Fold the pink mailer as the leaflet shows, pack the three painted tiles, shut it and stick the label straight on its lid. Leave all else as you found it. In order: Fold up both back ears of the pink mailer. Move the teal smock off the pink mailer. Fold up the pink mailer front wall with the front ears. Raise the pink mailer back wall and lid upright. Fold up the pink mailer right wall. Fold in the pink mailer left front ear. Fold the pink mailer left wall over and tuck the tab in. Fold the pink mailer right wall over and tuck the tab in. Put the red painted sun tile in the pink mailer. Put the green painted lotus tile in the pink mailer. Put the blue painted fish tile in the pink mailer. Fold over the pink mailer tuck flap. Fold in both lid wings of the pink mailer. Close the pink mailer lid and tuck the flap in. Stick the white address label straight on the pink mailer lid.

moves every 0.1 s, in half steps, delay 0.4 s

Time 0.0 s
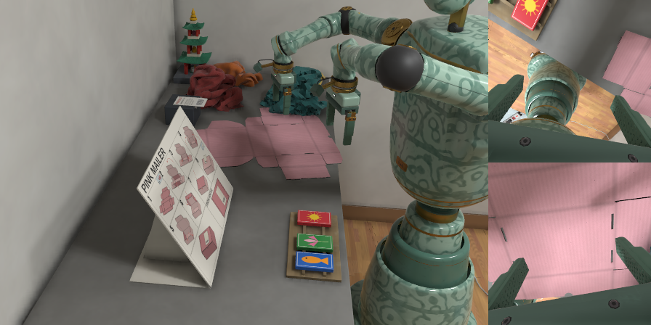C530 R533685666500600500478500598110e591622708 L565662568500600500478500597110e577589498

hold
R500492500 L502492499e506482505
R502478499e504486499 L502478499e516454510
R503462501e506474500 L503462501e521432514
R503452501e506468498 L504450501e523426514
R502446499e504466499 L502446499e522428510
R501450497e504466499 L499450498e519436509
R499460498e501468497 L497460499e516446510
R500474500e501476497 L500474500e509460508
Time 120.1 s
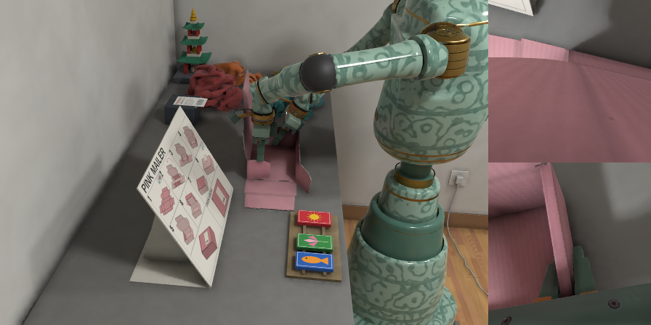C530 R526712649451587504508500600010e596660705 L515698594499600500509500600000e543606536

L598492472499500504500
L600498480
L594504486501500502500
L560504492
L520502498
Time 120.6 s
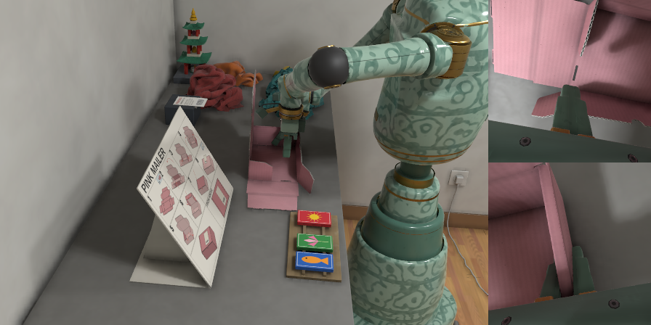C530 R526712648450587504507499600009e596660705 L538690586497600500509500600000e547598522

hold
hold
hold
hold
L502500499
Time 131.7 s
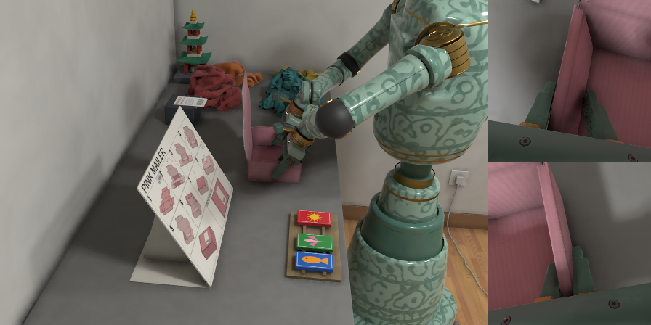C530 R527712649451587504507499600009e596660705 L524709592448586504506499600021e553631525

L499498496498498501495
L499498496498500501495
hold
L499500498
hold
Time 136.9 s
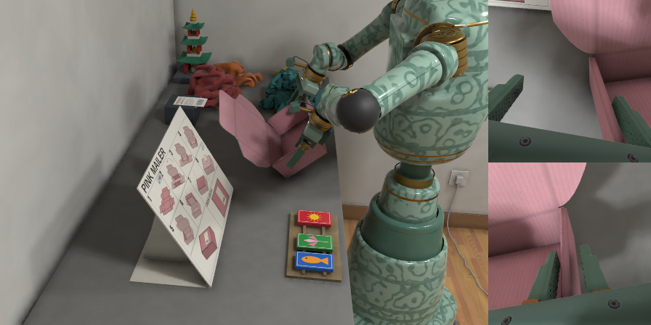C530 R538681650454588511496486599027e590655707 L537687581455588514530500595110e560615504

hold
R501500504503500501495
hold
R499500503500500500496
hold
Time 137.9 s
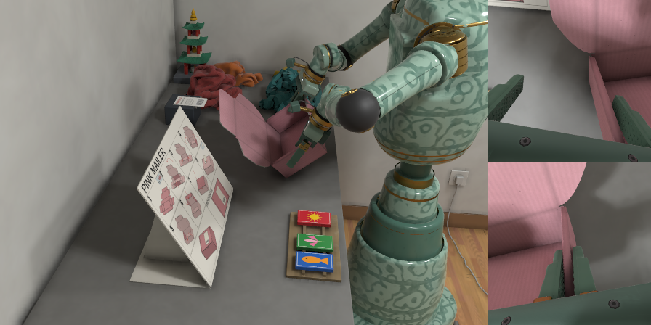C530 R538681650455588511497486599009e590655707 L537687581455588515530499595110e560615504

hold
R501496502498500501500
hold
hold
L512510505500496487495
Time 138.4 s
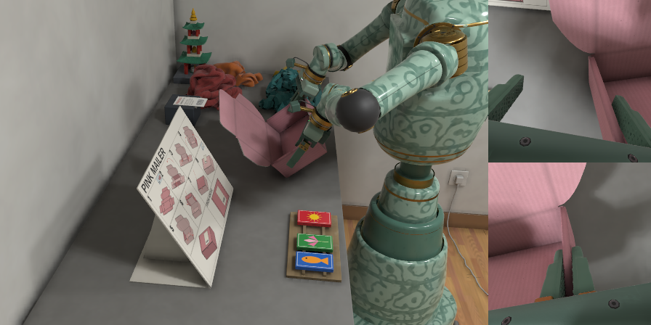C530 R538681650455588512497484599008e589655707 L537687581455588515530499595110e560615504

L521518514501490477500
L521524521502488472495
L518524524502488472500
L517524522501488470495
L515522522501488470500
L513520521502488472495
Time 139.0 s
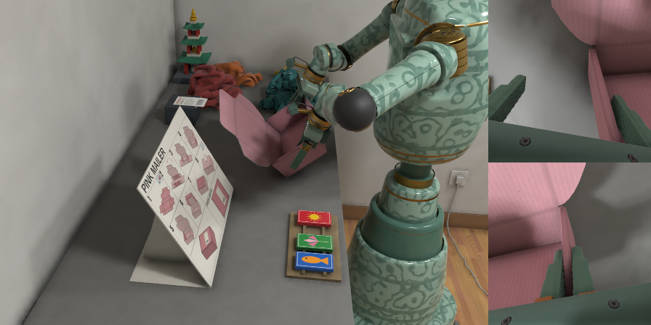C530 R538681650455588512496485599008e589655707 L541690584467593513523494597101e558616508

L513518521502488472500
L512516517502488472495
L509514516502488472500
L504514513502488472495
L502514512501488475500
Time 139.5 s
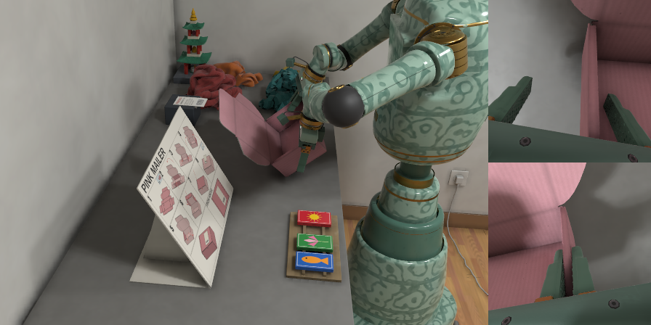C530 R538681651455588513497484599008e589655707 L544696590492599513509488599091e553617514

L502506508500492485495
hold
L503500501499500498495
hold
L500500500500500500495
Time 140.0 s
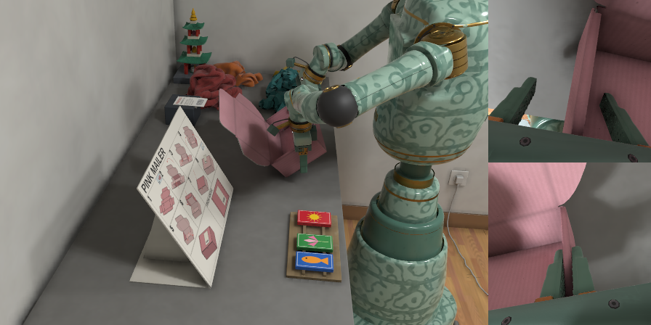C530 R538681650455588512496485599008e589655707 L546699593513598515497485599076e552619518

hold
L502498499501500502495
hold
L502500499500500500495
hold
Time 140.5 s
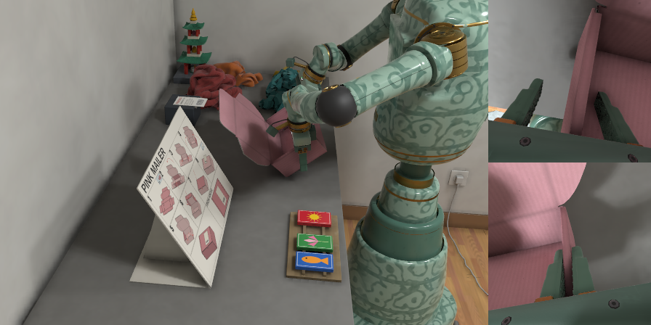C530 R538681650455588512496485599008e589655707 L546699593514598515496485599066e552619519

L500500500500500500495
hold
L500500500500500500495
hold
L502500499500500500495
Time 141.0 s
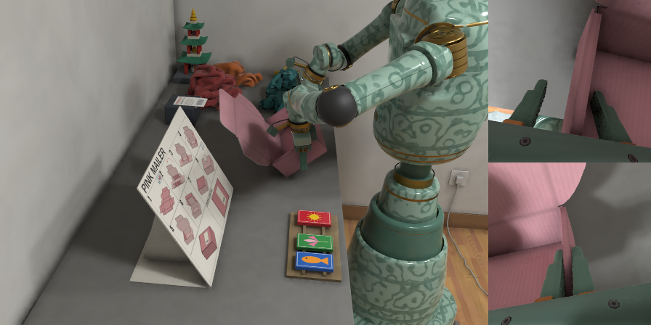C530 R538681650455588512496485599008e589655707 L546699593514598515496485599051e552619519

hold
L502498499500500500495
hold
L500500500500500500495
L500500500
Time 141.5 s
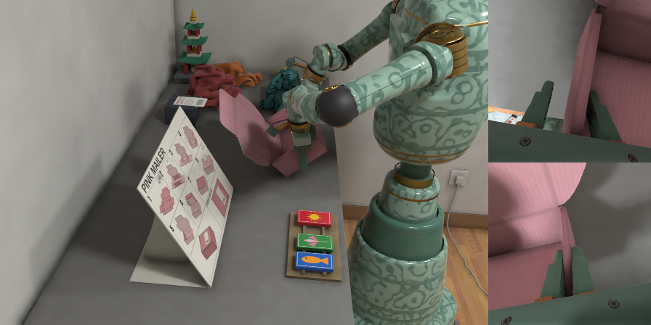C530 R538681650455588512496485599008e589655707 L546699593514598515496485599041e552619519

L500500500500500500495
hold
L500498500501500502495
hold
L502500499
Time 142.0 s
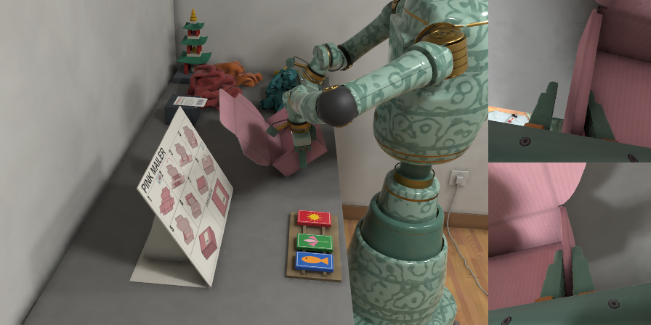C530 R538681650455588512496485599008e589655707 L546699593514598515496485599026e552619519

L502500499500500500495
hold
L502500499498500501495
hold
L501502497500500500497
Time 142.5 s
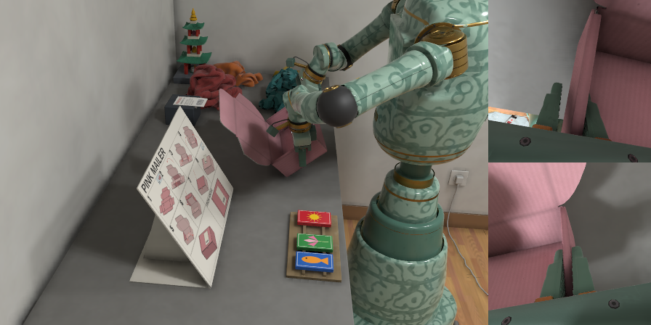C530 R538681650455588512496485599008e589655707 L546699593514598516496485599016e552619518

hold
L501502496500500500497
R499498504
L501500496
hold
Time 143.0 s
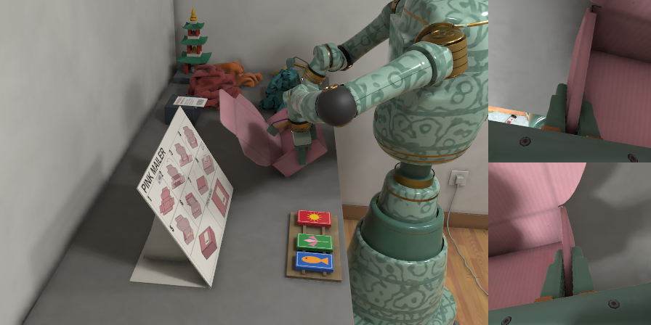C530 R538681650455589511496485599008e589655707 L546699594514598516496485599009e552619519

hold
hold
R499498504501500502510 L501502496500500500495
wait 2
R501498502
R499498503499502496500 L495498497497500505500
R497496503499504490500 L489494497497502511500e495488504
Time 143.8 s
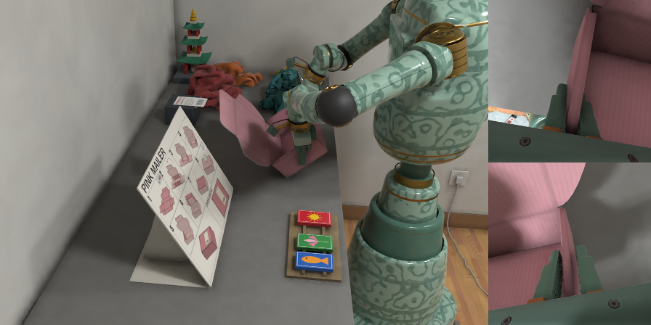C530 R538681650454588511496485599019e590655707 L546699594514598516496485599009e552619519

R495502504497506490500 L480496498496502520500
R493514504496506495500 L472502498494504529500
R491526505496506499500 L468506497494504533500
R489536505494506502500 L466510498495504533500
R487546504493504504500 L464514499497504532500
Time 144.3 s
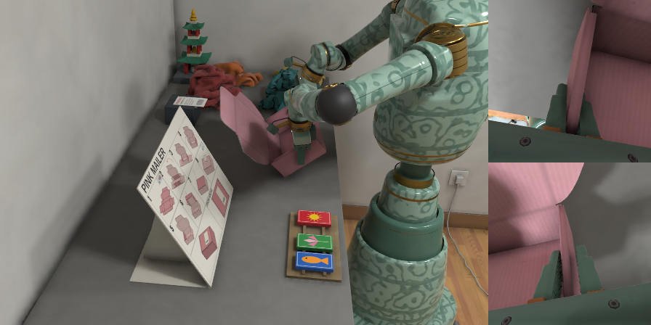C530 R538681650459591511498487599019e588654706 L543699593506599514498486599009e551618519

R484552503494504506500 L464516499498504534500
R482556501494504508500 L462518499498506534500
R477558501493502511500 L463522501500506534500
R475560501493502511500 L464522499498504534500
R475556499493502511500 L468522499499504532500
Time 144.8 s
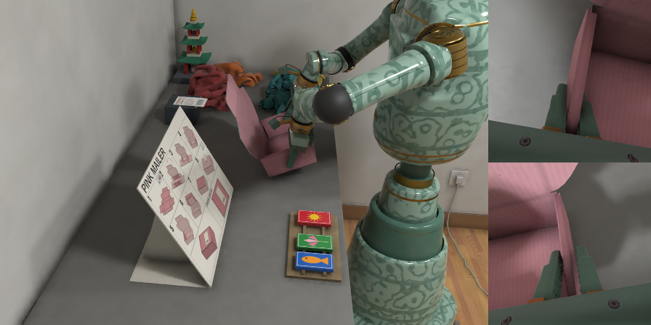C530 R534692651459591507503494600019e593657708 L534703593477597506504495600009e550621523

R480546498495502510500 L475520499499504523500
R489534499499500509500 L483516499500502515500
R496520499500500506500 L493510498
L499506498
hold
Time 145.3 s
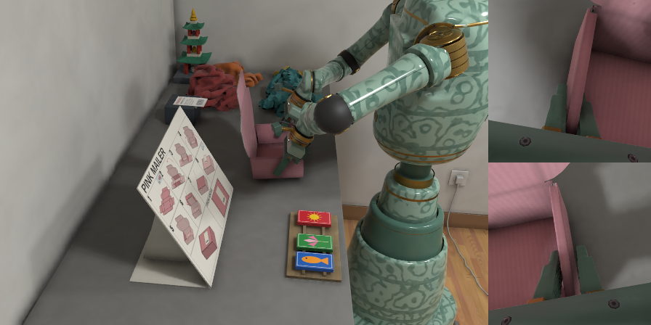C530 R528706651451587503506500600018e597660708 L525709593451587505509499600009e552628525

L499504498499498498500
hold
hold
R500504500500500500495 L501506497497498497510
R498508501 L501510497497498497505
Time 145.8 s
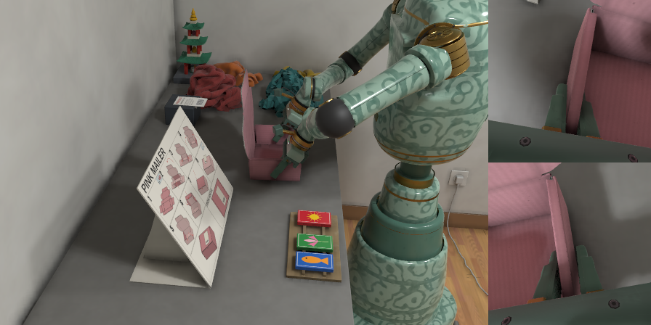C530 R527709651449586503506501600018e598660707 L524710593448585506509499600009e553630525

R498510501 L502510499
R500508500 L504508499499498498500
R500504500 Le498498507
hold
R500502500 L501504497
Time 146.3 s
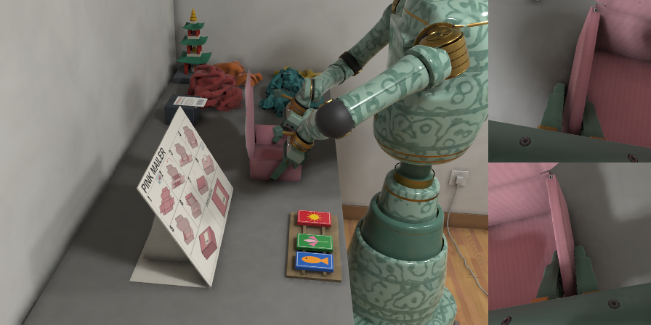C530 R527710651449586502506501600014e598661707 L524711593448585504509500600014e553631526

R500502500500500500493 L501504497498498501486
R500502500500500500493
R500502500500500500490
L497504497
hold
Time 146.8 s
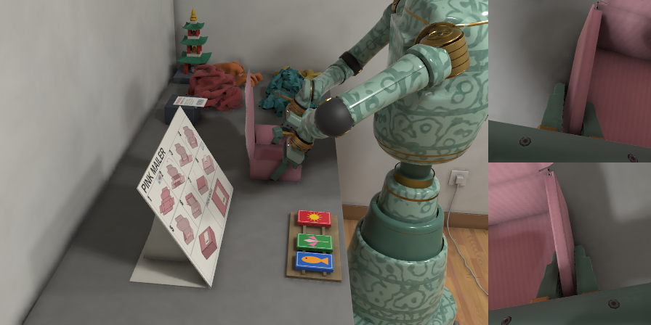C530 R527711651449586502506501600010e598660707 L525712593450586504508500600009e552630526

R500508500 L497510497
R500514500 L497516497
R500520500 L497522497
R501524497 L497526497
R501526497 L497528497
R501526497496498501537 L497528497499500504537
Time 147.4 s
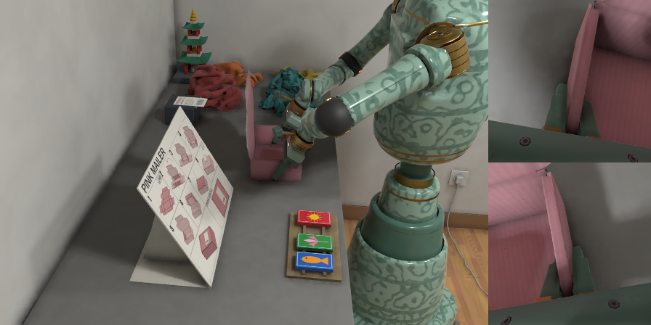C530 R527711651449586504507499600008e598661706 L525712593450586504508500600009e552630527

hold
hold
R498516501499498504500
L494520495
R497508503 L494514495500500506500
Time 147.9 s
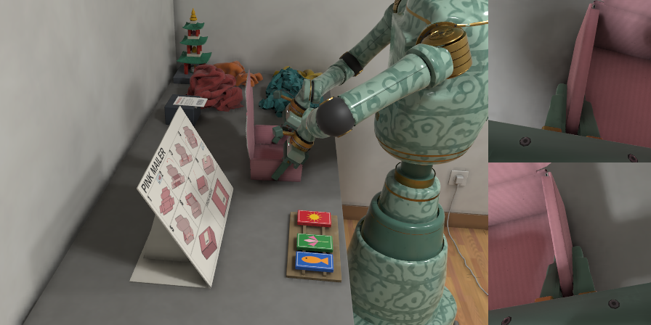C530 R527712651450586504507500600030e598661706 L525712593450587504508500600027e552630527

R497498503 L494504495
R497490503 L495496497
R497486503 L495490497
R498488501 L497490499
hold
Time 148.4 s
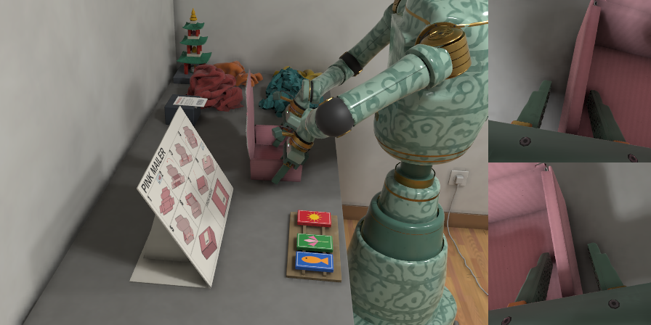C530 R527712650451587502506501600045e598661707 L525712593451587504508500600046e552630526

hold
hold
R496498499499500504497
R492494500501500510496
R490494501502500512500
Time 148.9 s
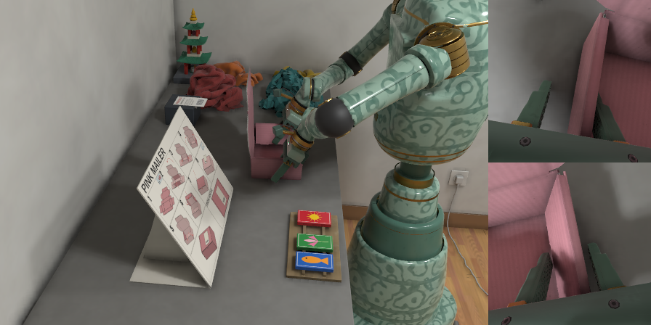C530 R527709651449586502506501600046e598661707 L525710592449586504508500600046e552630526

R490494501501500510497e497498505
R496496499500500506500 L500500500
R498498501501500504497
L500500500
R502500499500500500497
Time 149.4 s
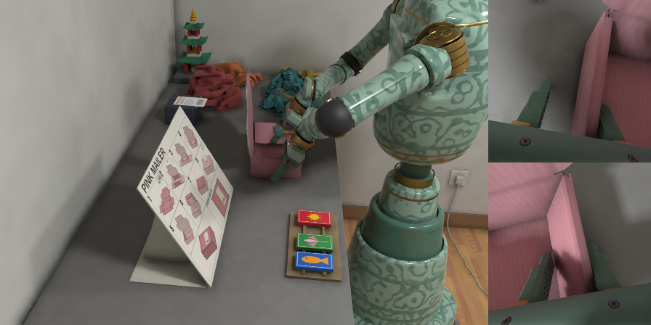C530 R525709651443582503506501600039e598660708 L525710592449586504508500600046e552630526

hold
R500500500500500500497
hold
R500498500500500500497
hold
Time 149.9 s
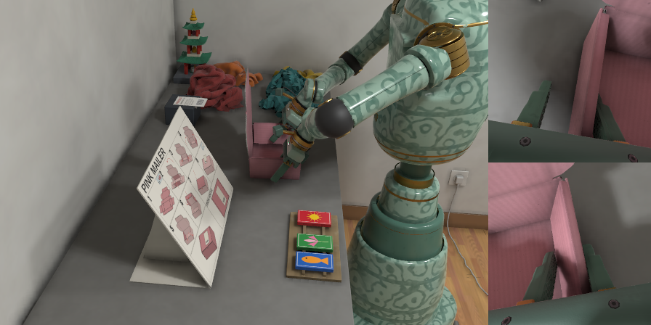C530 R524708651441581503506501600034e598660708 L524711592449586504508500600046e552630526

R502500499500500500497
hold
R502500499500500500497
hold
R500498500500500500497
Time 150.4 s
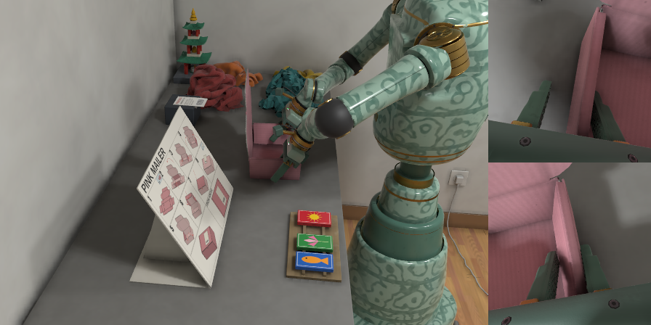C530 R524708651441581503506501600025e598660708 L524711592449586504508500600046e552630526

hold
R500500500500500500497
hold
R502500499500500500497
hold
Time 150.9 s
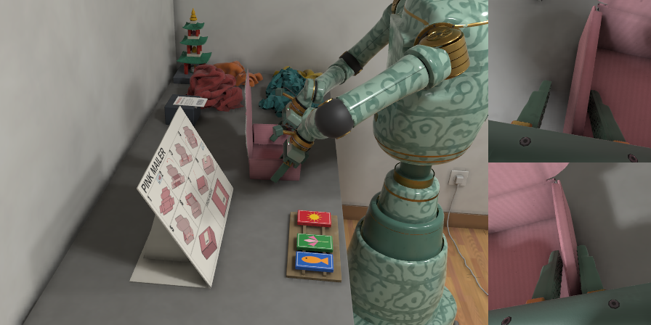C530 R524708651441581503506501600020e598660708 L524711592449586504508500600046e552630526

R500498500500500500497
hold
R500498500500500500497
hold
R502500499500500500497
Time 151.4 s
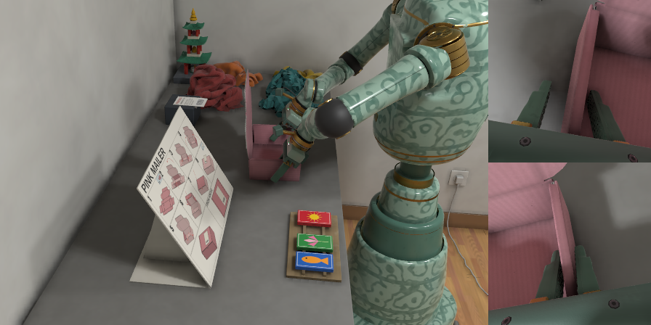C530 R524708651441581503506501600012e598661708 L524711592449586504508500600046e552630526

hold
hold
R500498500
hold
hold
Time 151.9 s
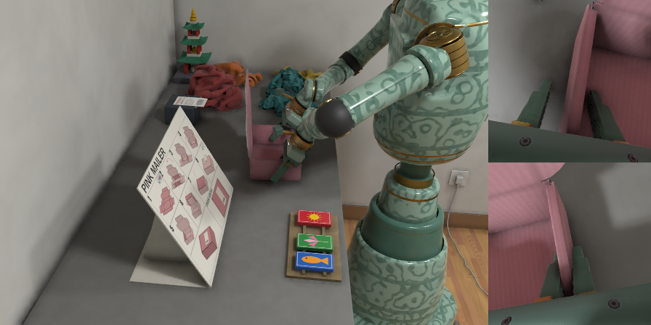C530 R524708651441581503506500600009e598661708 L524711592449586504508500600046e552630526

R502504499
R502510499
R502514499
R502520499
R502526499
R502530499
R502532499
